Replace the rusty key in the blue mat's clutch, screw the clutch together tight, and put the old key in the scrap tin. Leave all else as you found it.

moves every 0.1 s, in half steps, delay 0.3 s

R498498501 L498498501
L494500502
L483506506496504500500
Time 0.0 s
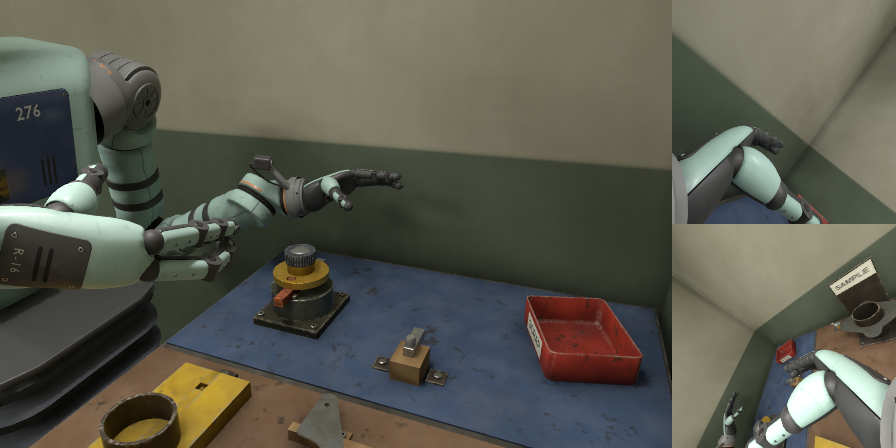C522 R471531335514505599589542485080t513490603i518589604m503590605e385563280 L513562431564497423425518436081t513510603i518411604m503411605e408598480

L461514510489508498500e451486512
R497496503 L433524515482514498500e419476518
L408532516477522500500e393460521
L387534513474530504500
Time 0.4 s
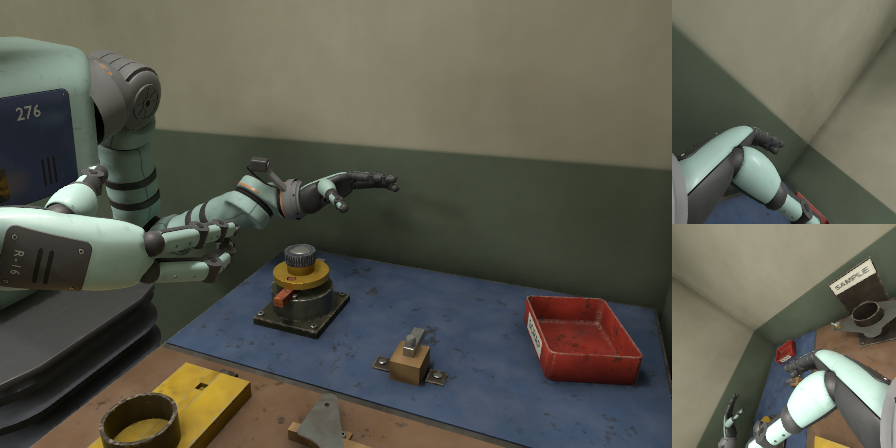C522 R471531335514505599589542485080t513490603i518589604m503590605e384563280 L511563432563495422424516437081t513510603i518411604m503411605e406597480

L370532506473536508500e373426516
L360528502473542514500e377412508
L362524496474544523500e393406504
L376516495478540526500e414412498
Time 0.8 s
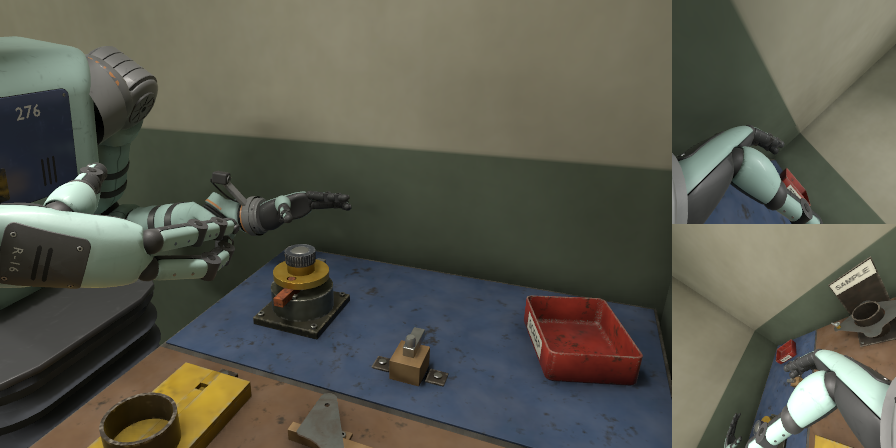C522 R471531335514505599589542485080t513490603i518589604m503590605e385563280 L489570434548482414414505450081t513510603i518411604m503411605e384588485

L398510496481534522500e437426496
L430502496486524518500e461446500
L463500499493514509500e483474500
Le496494500
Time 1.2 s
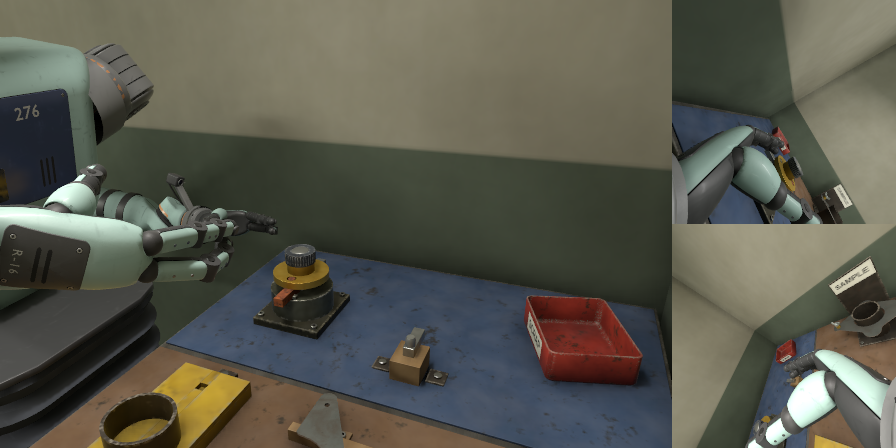C522 R471531335514505599589542485080t513490603i518589604m503590605e385563280 L460574433527472408404483478081t513510603i518411604m503410605e359569485

L499498503500502500500
hold
hold
hold
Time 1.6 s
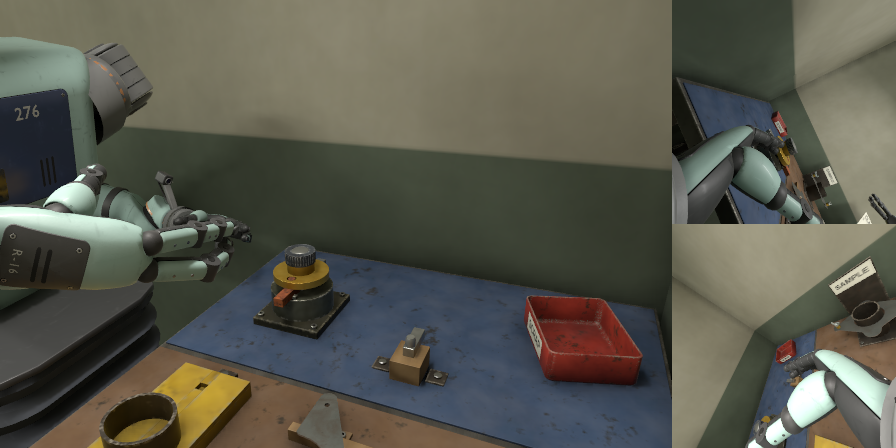C522 R471531335514505599589542485080t513490603i518589604m503590605e385563280 L453575433521469407404476487081t513510603i518411604m503410605e354562484

hold
L499496503
L499494503
hold
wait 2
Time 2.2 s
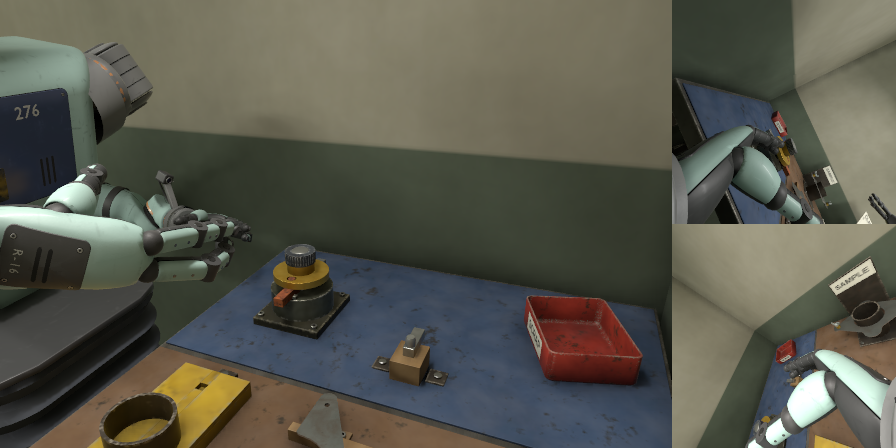C522 R471531335514505599589542485080t513490603i518589604m503590605e385563280 L453574433520469407404476487081t513510603i518411604m503410605e354561484

R499496503
R500492506504500500500
R500482517512498504500e508498499
R500472528522496507500e512492498
R501462538530494512500e516490498
R501452547541492519500e523488498
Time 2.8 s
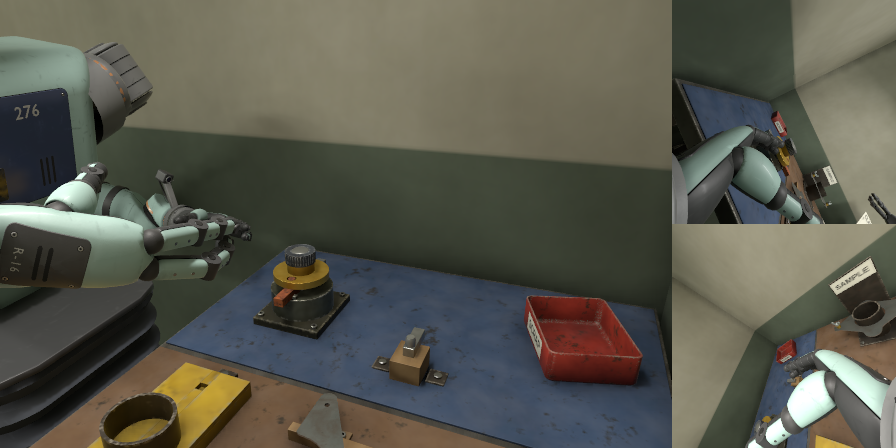C522 R471531335514503599589543486080t513490603i518589604m503590605e385563280 L453574433520469407404476487081t513510603i518411604m503410605e354561485

R498446552550490524500e525488499
R498438556557488532500e530484499
R498432558565484542500e534480500
R498432556571480552500e537478501
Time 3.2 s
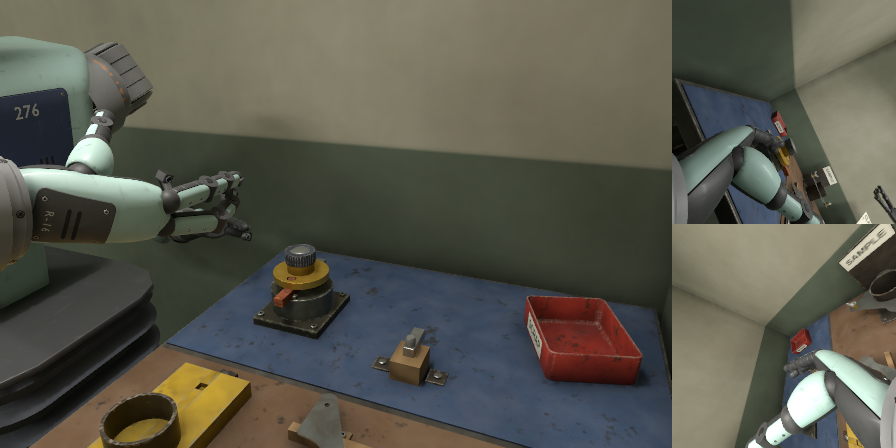C522 R471522343511482598585552501080t513490603i518589604m503590605e389561280 L453574433520469407404476487081t513510603i518411604m503410605e354561485

R500434556575476562500e539474500
R505440554577472574500e541470502
R512450549577468586500e542466503
R518464547579468596500e542464503
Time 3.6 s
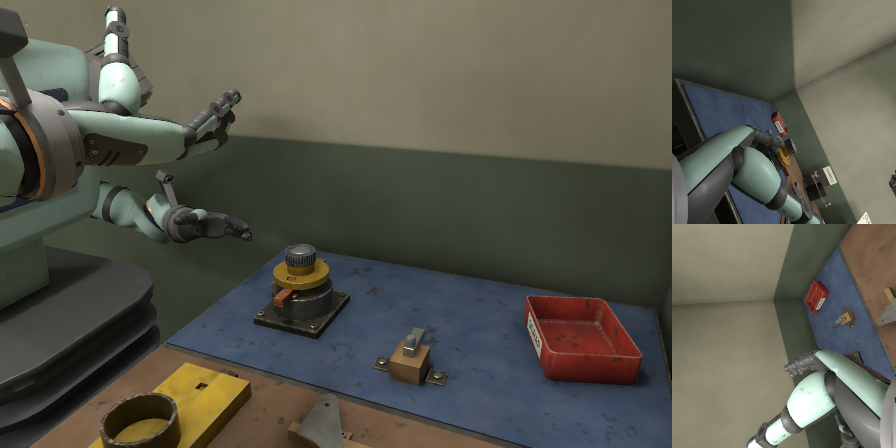C522 R471507355513441580564566539080t513490603i518589604m503590605e396556279 L453574433520469407404476487081t513510603i518411604m503410605e354561484

R524480547578468605500
R528498547576468612500
R530520546572470618500
R531542544571476621500e535450508
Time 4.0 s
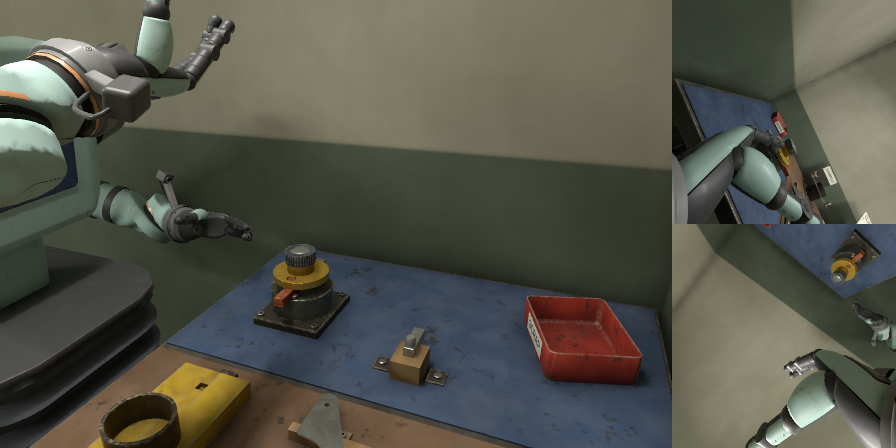C522 R475496364545421542509551586080t513490603i518589604m503590605e406549280 L453574433520469407404476487081t513510603i518411604m503410605e354561484

R528558541567486622500e533446509
R522572535565494621500e531442510
R514586525559506617500e527442509
R505592513555518612500e525442510
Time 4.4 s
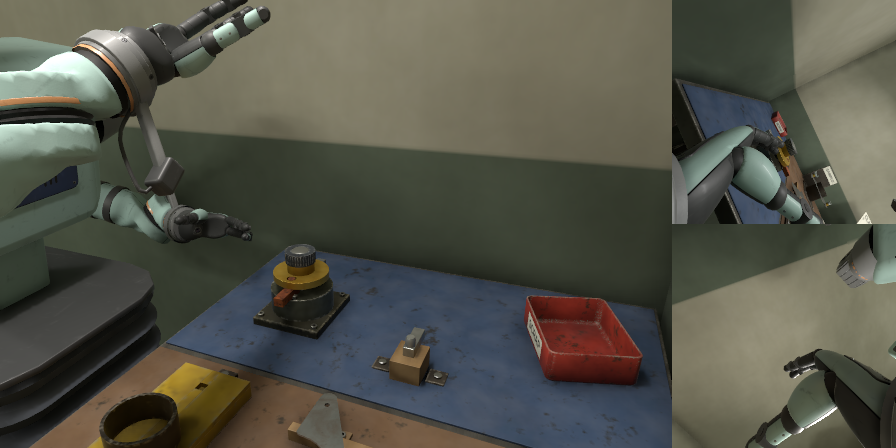C522 R484502374592467522471483594080t513490603i518589604m503590605e415539282 L453574433520469407404476487081t513510603i518411604m503410605e354561484

R499592503550528603500e521440511
R492590490543538591500e519442512
R487582477534546579500e516442513
R483574466528550569500e511444513
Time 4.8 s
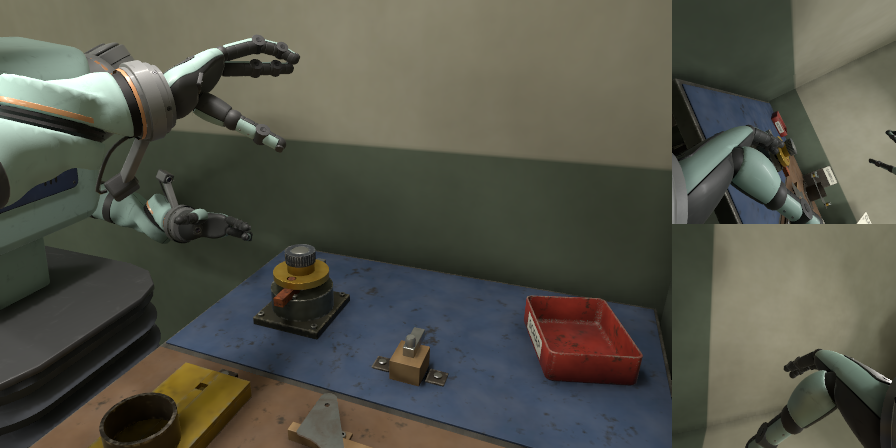C522 R488523379589541521515432572080t513490603i518589604m503590605e421528284 L453574433520469407404476487081t513510603i518411604m503410605e354561484

R481562460521552556500e509448514
R477552457516552543500e509456514
R477540457510548533500e509462512
R480530458505542526500e505468509
